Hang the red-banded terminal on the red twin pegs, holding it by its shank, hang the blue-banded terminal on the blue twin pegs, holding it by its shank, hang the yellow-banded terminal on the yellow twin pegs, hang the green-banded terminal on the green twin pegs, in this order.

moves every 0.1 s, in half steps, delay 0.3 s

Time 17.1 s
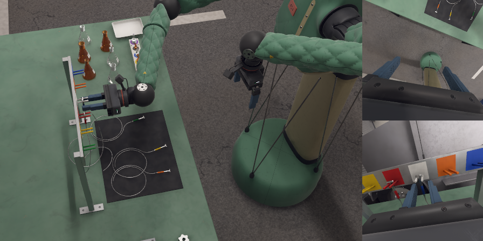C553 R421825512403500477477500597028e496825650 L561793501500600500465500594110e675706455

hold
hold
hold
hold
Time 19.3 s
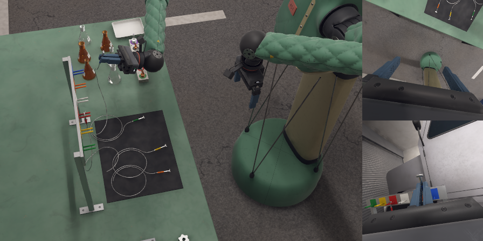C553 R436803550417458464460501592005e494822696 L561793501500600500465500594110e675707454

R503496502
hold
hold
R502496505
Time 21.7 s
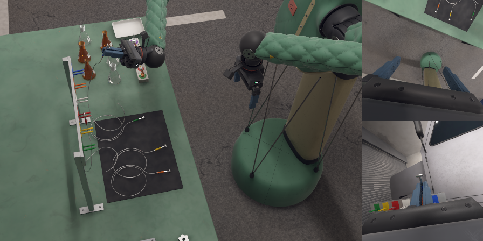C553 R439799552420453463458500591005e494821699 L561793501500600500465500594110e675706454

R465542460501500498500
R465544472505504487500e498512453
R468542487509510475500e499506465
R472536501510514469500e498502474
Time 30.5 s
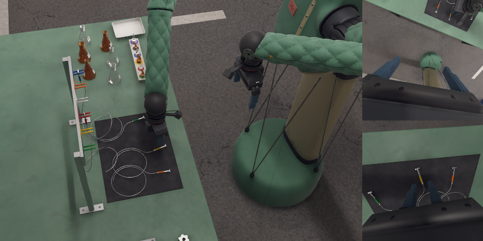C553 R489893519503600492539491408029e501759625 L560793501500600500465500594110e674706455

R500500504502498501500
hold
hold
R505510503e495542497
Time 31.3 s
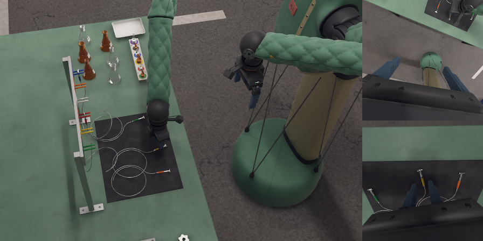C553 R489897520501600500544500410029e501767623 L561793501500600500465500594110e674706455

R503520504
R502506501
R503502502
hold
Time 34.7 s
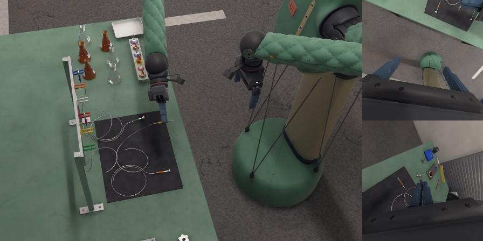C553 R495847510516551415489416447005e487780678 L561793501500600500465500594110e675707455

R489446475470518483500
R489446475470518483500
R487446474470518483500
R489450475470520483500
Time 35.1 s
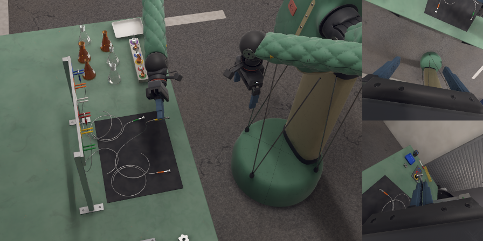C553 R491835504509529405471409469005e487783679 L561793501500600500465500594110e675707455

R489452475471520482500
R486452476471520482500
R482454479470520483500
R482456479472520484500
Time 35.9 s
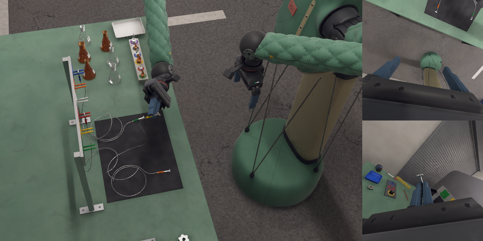C553 R484817494486492401448416515005e488786670 L561793501500600500465500594110e675707455

R476466486472524484500
R476466486472524484500
R473470487472524484500
R473472487472524484500
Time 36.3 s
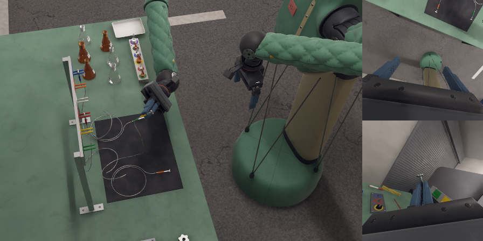C553 R479809489466473410442430543005e488795663 L561793501500600500465500594110e675707455

R474476490474524485500
R474478493473524487500
R471480495471524486500
R470484497473524487500e526540432
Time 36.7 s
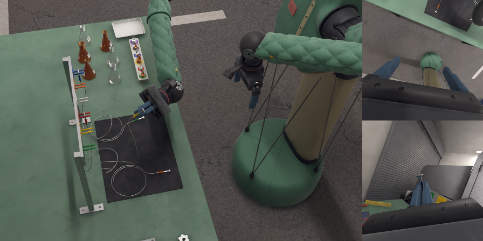C553 R473804486449463422444446562005e491805653 L561793501500600500465500594110e675707455

R471486498473526487500
R473488499473526487500
R472496501473526487500
R471494502472524489500
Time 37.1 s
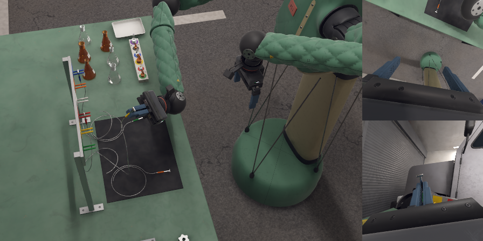C553 R466800483432455443453467582005e495814643 L561793501500600500465500594110e675706455

R477496503474522490500
R481496505477520492500
R488498505485516494500
R493496505490510497500
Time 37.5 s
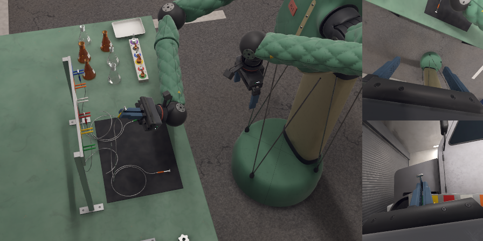C553 R459799483419452466467489594005e501821630 L561793501500600500465500594110e674706455

R497496505495504497500
hold
hold
hold
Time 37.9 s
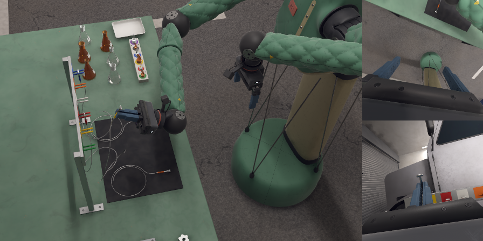C553 R457799483415453478476499597005e506825622 L561793501500600500465500594110e674706455

hold
R502496501
hold
R503496504
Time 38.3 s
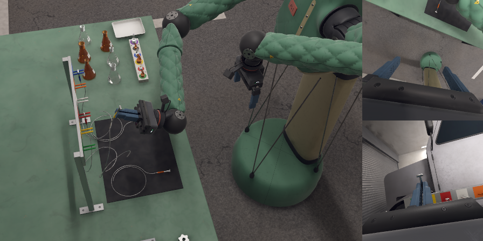C553 R456799483414453479476500597005e506825622 L561793501500600500465500594110e674706455

hold
hold
hold
hold
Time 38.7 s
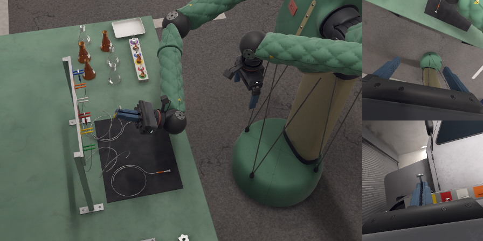C553 R456800483414453479476500597005e506825622 L561793501500600500465500594110e674706455

hold
hold
hold
hold
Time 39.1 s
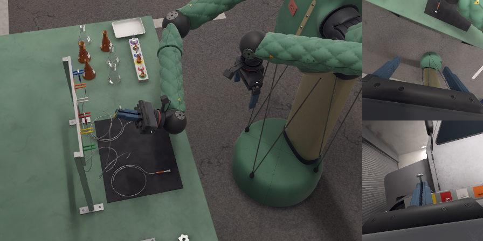C553 R456800483414453479476500597005e506825622 L561793501500600500465500594110e674706455

hold
R489504512
R472516521
R453534527499500497500
R443546523502500492500
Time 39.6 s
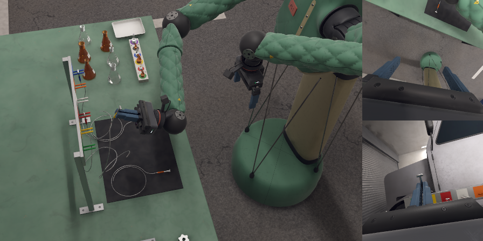C553 R456800483414453479476500597005e506825622 L561793501500600500465500594110e674706455

R450550511504500480500e508514493
R462548499509500468500e510510485
R474546490510500462500
R479546484508500461500
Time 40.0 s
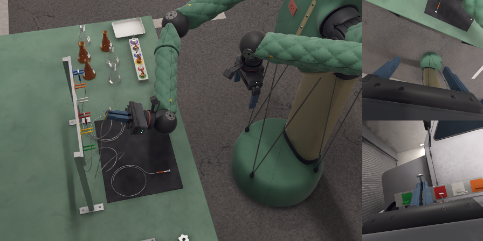C553 R446808487412457479476500597005e505828626 L561793501500600500465500594110e674706455

R486542481507500463500
R490538481509500468500
R492526486506500476500
R496514491504500484500
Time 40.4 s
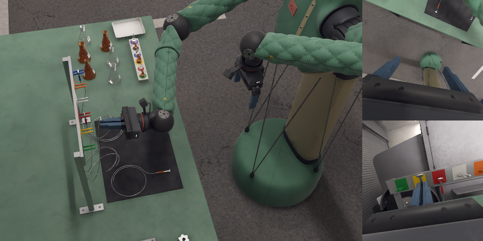C553 R440819484404483477476500597005e507830624 L561793501500600500465500594110e675706455

R498504499
hold
hold
hold
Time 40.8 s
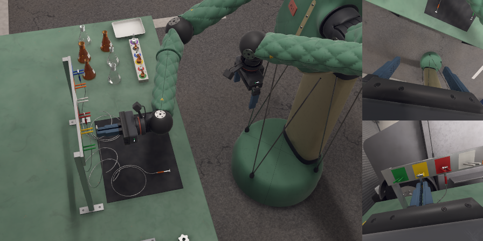C553 R438824481403499477477500597005e509831620 L560793501500600500465500594110e674706455

hold
hold
hold
R503496504
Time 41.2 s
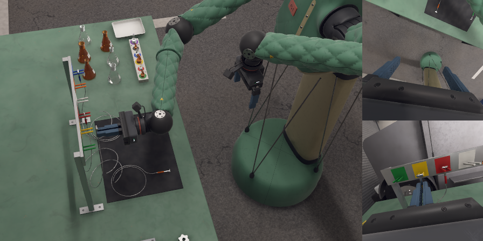C553 R438824481403499476476500597005e509831620 L561793501500600500465500594110e674706455

hold
R501496503
R491494500498500499500
R482494499499500497500
R476494498
R475494495
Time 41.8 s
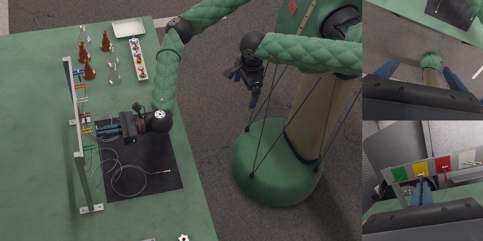C553 R438824481403499477477500597005e509831620 L561793501500600500465500594110e674706455

R477496496
R483498497
R488502500
R494506503500500500524
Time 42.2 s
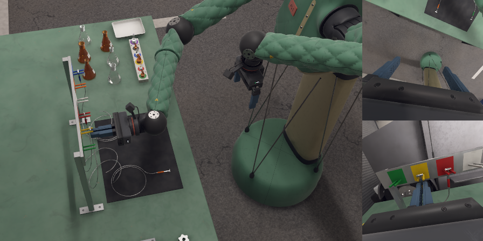C553 R432824479403500477477500597005e510829618 L561793501500600500465500594110e674706455

R498504503
hold
hold
hold
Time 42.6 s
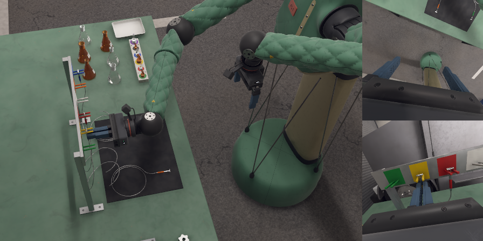C553 R430825479403500477477500597005e510829616 L561793501500600500465500594110e674706455

hold
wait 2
R518496508
R535496511
R540496511503490502500
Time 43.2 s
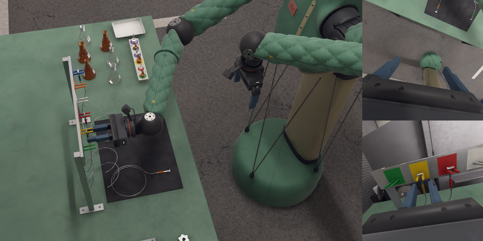C553 R430826479403501477477500597029e510829616 L561793501500600500465500594110e674706455

R536494506509480505500
R535498510512472507500
R540502511514466508500
R539504517515464510500e470492566
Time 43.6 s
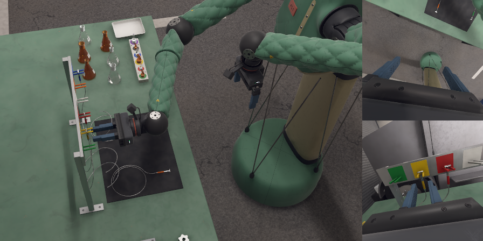C553 R435826480403500474474499597029e509831620 L561793501500600500465500594110e674706455

R539504517515466510500
R537508520515466510500
R536510522514464512500
R533512527514464512500
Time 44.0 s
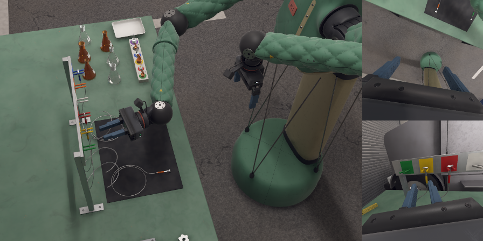C553 R442826481410499456456490589029e503831634 L561793501500600500465500594110e674706455

R530514528516466513500
R527516529515466515500
R526516531515466515500
R524518534516466516500
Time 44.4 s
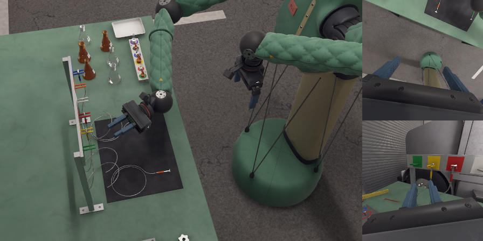C553 R450829486426498433435475572029e497828650 L561793501500600500465500594110e674706455

R520516534516466516500
R520518534515468518500
R519520536515468518500
R516522537515468518500
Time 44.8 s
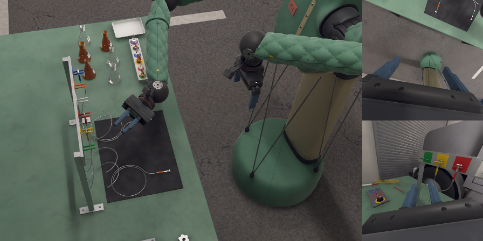C553 R456833492444499417424460551029e493823664 L561793501500600500465500594110e675706455

R514522537517468519500
R514522540516470520500
R513520539516470520500
R512526541519470520500
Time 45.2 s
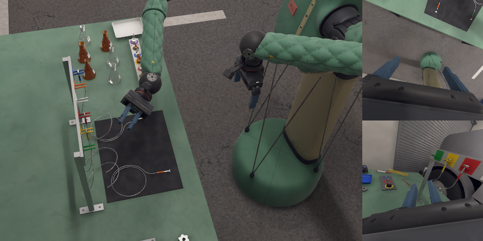C553 R459838499464503407421446528029e492819675 L561793501500600500465500594110e675706455

R511522538518472521500
R510524540520474522500
R510524540520474522500
R507522541521474521500
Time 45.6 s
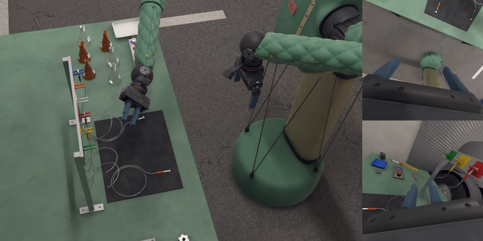C553 R462844506484512402427432504029e491816684 L561793501500600500465500594110e675706455

R508528543521474521500
R507524541521476521500
R506528542522476522500
R504528541522476522500
